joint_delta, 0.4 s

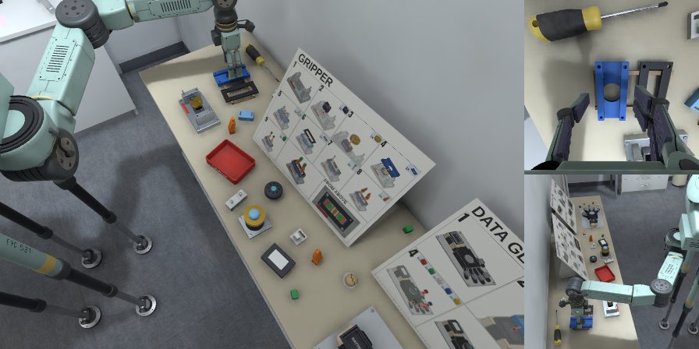R joints -79 99 90 80 82 91 -10, 687 374 56, 0 0 -100, 16 -99 0, 71. Torso joints 617. Base. Camera 593 -457 784, 12 48 -87, 97 -23 0

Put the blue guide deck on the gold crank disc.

R497482516509515481496494 B500500500
